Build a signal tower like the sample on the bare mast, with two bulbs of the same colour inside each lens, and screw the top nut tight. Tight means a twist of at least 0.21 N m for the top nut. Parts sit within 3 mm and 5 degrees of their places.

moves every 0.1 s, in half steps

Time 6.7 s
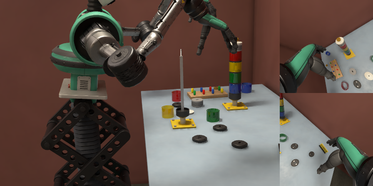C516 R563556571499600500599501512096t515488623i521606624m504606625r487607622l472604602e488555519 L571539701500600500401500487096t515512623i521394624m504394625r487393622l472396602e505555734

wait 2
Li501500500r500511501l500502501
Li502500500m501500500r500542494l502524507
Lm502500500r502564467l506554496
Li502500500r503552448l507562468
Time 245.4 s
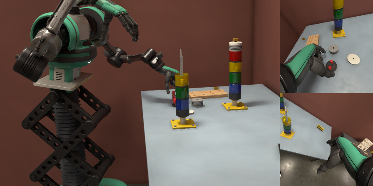C516 R480540566500600501597501477096t515488623i521606624m504606625r487607622l472604602e405557557 L539625701517591462408501460055t515501625i515406626m506456574r490460566l478461560e460595780

L492504504489462494500
L493508502491462492500e485524475
L493510502491464492500
L493512502491466492500
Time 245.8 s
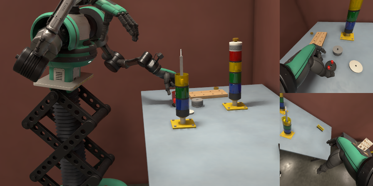C516 R479540566500600501597501477096t515488623i521606624m504606625r487607622l472604602e405557557 L538626702531587462422501438055t515501625i515406626m506456574r490460566l478461560e457600775

L493516499492470494500
L496518499494478495500
L499522502
L499520502
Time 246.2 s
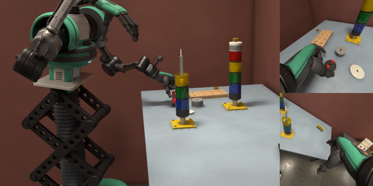C516 R479540566500600501597501477096t515488623i521606624m504606625r487607622l472604602e405557557 L537629702540584463433500426055t515501625i515406626m506456574r490460566l478461560e454603771

hold
hold
hold
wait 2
L500512500500498500500t500497500i500504500
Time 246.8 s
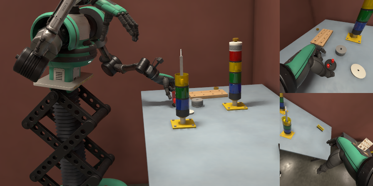C516 R479540566500600501597501477096t515488623i521606624m504606625r487607622l472604602e405557557 L537631702540584463433500426055t515501625i515406626m506456574r490460566l478461560e453604771

L501526498
L500540497
L501540496
L505536494t500494500i501506500m500500497r500499498l501500498e502504494
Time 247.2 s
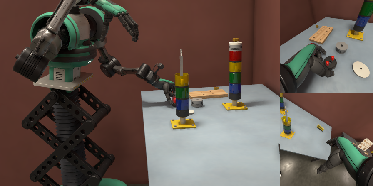C516 R479540566500600501597501477096t515488623i521606624m504606625r487607622l472604602e405557557 L538638701540584464433500426050t515498625i515409626m506456574r490460566l478461560e452605770

L508526493t499501500i500499500m501500500r500499500l501500500
L508520493t500497500i500504500m500500499r500500499l500500499
L504516495t500502500i500497500m500500502r500500501l500500501
hold
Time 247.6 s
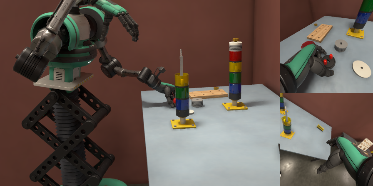C516 R479540566500600501597501477096t515488623i521606624m504606625r487607622l472604602e405557557 L539642700541584463433500426047t516496625i515412626m506456574r490460565l479461559e452605769

hold
Lt498501499
Lt499499500i500502500
L500504500t499494500i500507500m500500497r500500498l500500498
Lt499488500i500512500r500500497l501500497
Lt499487500i500513500m500500497
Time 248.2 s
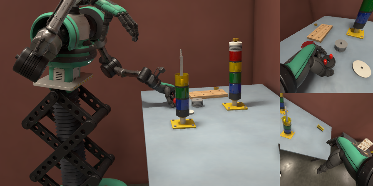C516 R479540566500600501597501477096t515488623i521606624m504606625r487607622l472604602e405557557 L539642700541584463433500426042t517493625i516415626m506456572r490460564l479461558e452605768

Lt499487499i500512499m500500497r500500497l501499497
Lt499488498i500512498m500500497r500500497
Lt499487498i500513498m500500497l500500498
Lt499487498i500513498m500500497r500500497l500500498
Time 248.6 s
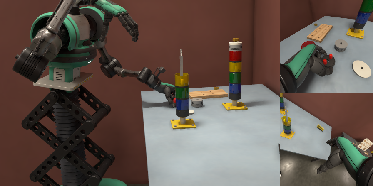C516 R479540566500600501597501477096t515488623i521606624m504606625r487607622l472604602e405557557 L539642700541584464433500426035t516487624i516419625m506456569r490460561l479460555e452605768

Lt500486499i501514499m500500497l500500498
L499502502
L499494502m500500497r500499498l500499498
L500476500
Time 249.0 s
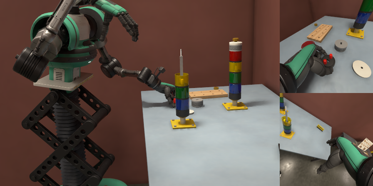C516 R479540566500600501597501477096t515488623i521606624m504606625r487607622l472604602e405557557 L539642700540584464433500426034t516487624i516419626m506456566r490460559l479460553e452605769

L503438497500502500500
L505406491500508500500m500499498r499499499l500499499e526488506
L508396478500520500500e538482507
L510402465500530500500e543480504
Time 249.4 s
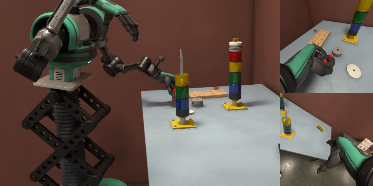C516 R479540566500600501597501477096t515488623i521606624m504606625r487607622l472604602e405557557 L540626698538584461429500430035t516487624i516419626m506455563r490459557l478458551e457603769

L512414456500538500500r500499499
L515420453500540500500
L516422454500540500500
L516422454500540500500
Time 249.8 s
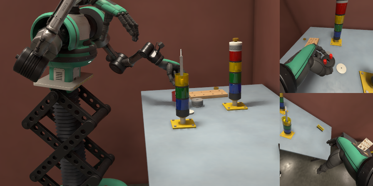C516 R480540566500600501597501477096t515488623i521606624m504606625r487607622l472604602e405557557 L542609688526584453413500451035t516487624i516419626m506455563r490458556l478458551e466600768

L515422453500540500500
L515422453498540499500e553472486
L515422453497540500500e555468483
L514424454499540502500
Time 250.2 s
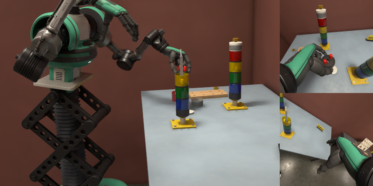C516 R480540566500600501597501477096t515488623i521606624m504606625r487607622l472604602e405557557 L544594678512584447403500478035t516487624i516419626m506455563r490458556l478458551e477594765

L515422453500540500500
L516422454500538500500
L516422454497538500500
L515424453497540500500
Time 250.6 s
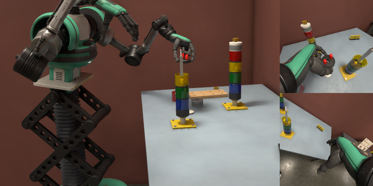C516 R480540566500600501597501477096t515488623i521606624m504606625r487607622l472604602e405557557 L547578669497584446400500505035t516487624i516419626m506455563r490458556l478458551e488587757

L515424453498540499500
L515424450500538500500
L509424441500538500500
L501430429498536499500
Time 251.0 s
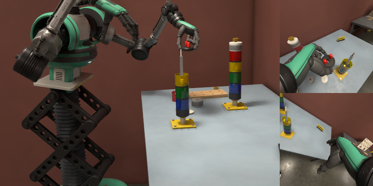C516 R480540566500600501597501477096t515488623i521606624m504606625r487607622l472604602e405557557 L549563658482584449406499533035t516487624i516419626m506455563r490458556l478458551e497577746

L489448427498526499500
L480468432500514500500
L481484451500506500500
L485494467
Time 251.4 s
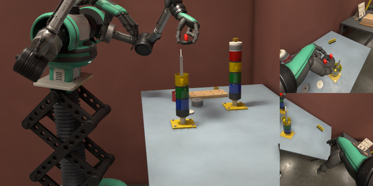C516 R480540566500600501597501477096t515488623i521606624m504606625r487607622l472604602e405557557 L545555645475584452411499545035t516487624i516419626m506455563r490458556l478458551e501570735

L493498487
Lt502487498i500514498r500499499
hold
L500500500
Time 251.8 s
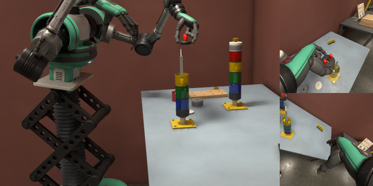C516 R480540566500600501597501477096t515488623i521606624m504606625r487607622l472604602e405557557 L545555643475584452411500545035t517487624i515420625m506455563r490457556l478458551e501570734

hold
hold
hold
L492502488498500499500
L483504473
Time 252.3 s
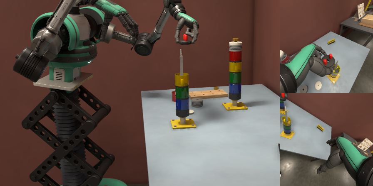C516 R480540566500600501597501477096t515488623i521606624m504606625r487607622l472604602e405557557 L544555642476584452411500545035t517488624i514420625m506455563r490457556l478458551e501570734

L473506457497500500500t500486499e500500487
L471508450496500499500e504490495
L478512464e502492501
L488514483
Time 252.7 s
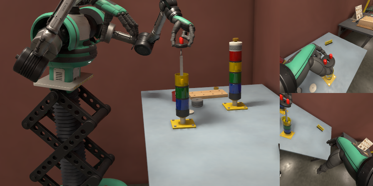C516 R480540566500600501597501477096t515488623i521606624m504606625r487607622l472604602e405557557 L539557634476583450411502545035t517488624i514420625m506455563r490457556l478458551e501569732

L495512496
L498510499
L500506500t499486499i502513499
hold
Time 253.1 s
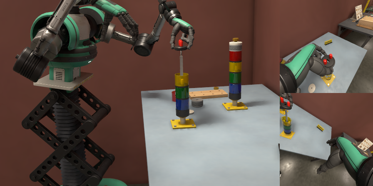C516 R480540566500600501597501477096t515488623i521606624m504606625r487607622l472604602e405557557 L539559633476583450411502545035t516488624i514420625m506455563r490457556l478458551e501571733

hold
hold
hold
L500512500
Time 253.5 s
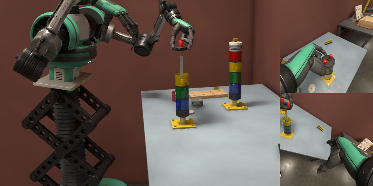C516 R480540566500600501597501477096t515488623i521606624m504606625r487607622l472604602e405557557 L539559633476583450411502545035t515487625i515419626m506455563r490457556l478458551e501571733

L500528500
L499536502
L499538502
L500542500
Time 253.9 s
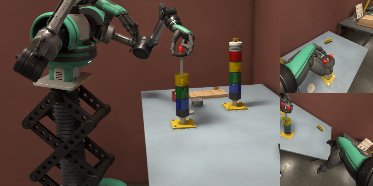C516 R480540566500600501597501477096t515488623i521606624m504606625r487607622l472604602e405557557 L539567633476583450411502545035t515487625i515419626m506455563r490457556l478458551e499574734

L500550500
L502560501
L502568501
L500558500
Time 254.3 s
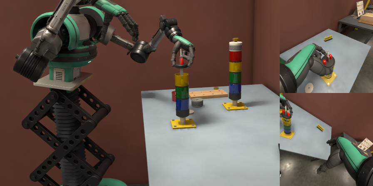C516 R480540566500600501597501477096t515488623i521606624m504606625r487607622l472604602e405557557 L539579633476583450411502545035t515487625i515420626m506455563r490457556l478458551e496580737

L499536502
L499516502t502486498
hold
hold
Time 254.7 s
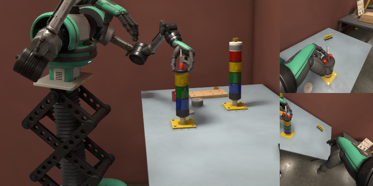C516 R480540566500600501597501477096t515488623i521606624m504606625r487607622l472604602e405557557 L539583633476583450411502545035t516487624i515419626m506455563r490457556l478458551e494583738

L500498500
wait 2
L500506500
L500514500
L500518500
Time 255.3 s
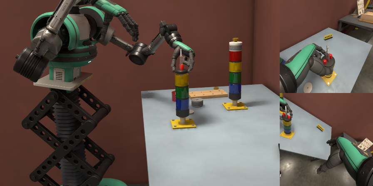C516 R480540566500600501597501477096t515488623i521606624m504606625r487607622l472604602e405557557 L539584633476583450411502545035t516487624i515419626m506455563r490457556l478458551e494583738

L499516502
L499510502
hold
hold
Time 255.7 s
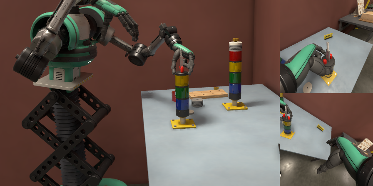C516 R479540566500600501597501477096t515488623i521606624m504606625r487607622l472604602e405557557 L539586633476583450411502545035t516487624i515419626m506455563r490457556l478458551e493584738

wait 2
Lt500494500i500507500
L500500500500498500500t499500500i500501500
Lt500501500i500499500
L498500499500500500500t500501500i500498500
Lt500502500i500498500
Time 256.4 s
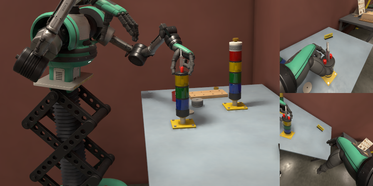C516 R480540566500600501597501477096t515488623i521606624m504606625r487607622l472604602e405557557 L539586633476583450411502545038t516489624i515417626m506455563r490457556l478458551e493584738

L500500503t500503500i500498500
L509500518t500508500i500492500m500501504r500502504l500502502
L518498535t499512500i500488500m500501506l501503503
L528492554500502500500i500490500r500502507l500501504
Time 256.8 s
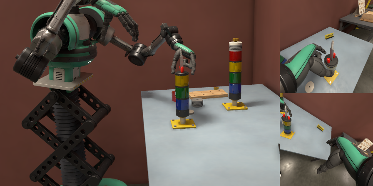C516 R479540566500600501597501477096t515488623i521606624m504606625r487607622l472604602e405557557 L541586638476583450411502545051t515498625i515407626m506456567r490459559l478461553e493584740

L532488565m500500506r500501505l500501503
L527490555m500500506r500501504l500500502
L518492538r500500502l500500502
L509496518m500500503r500500502l501500502
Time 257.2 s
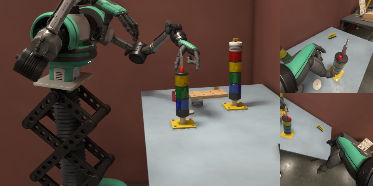C516 R480540566500600501597501477096t515488623i521606624m504606625r487607622l472604602e405557557 L546584648476583450411502546057t515502624i515404626m506456573r490460564l478461556e493583747

Lr500500502
Ll501500502
Ll500500502
hold
Lm500500501
Lt500502500i502497500m499499512
